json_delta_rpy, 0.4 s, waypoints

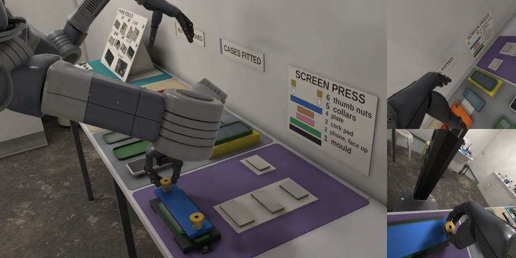R 373 -75 69, 0 0 -100, -79 62 0, 19, tips 9 30 123, 25 64 125, 6 64 125, -10 41 58, -21 40 52. L 555 250 312, 0 -1 -100, -95 31 0, 96, tips 15 12 123, 21 -106 124, 4 -106 125, -13 -107 122, -28 -104 102. Base. Camera 108 -877 610, 36 82 -44, 89 -44 -9

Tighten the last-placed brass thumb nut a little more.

{"right": {"position": {"x": 0.9, "y": 2.1, "z": 0.4}, "rotation": {"roll": 0.3, "pitch": -0.1, "yaw": -24.3}, "grip": 0.01, "thumb": {"thumb_x": 13.0, "thumb_y": 25.0, "thumb_z": -9.0}, "index": {"index_x": -2.9, "index_y": -11.4, "index_z": -3.7}, "middle": {"middle_x": -0.5, "middle_y": -11.3, "middle_z": -4.3}, "ring": {"ring_x": -0.1, "ring_y": 0.3, "ring_z": -0.6}, "little": {"little_x": 0.0, "little_y": 1.0, "little_z": -1.0}}, "left": {"position": {"x": 0.2, "y": 1.1, "z": -0.3}, "rotation": {"roll": 0.0, "pitch": -0.1, "yaw": 0.0}}, "base": {"forward": 0.0, "left": 0.1, "turn_left": 0.0}}
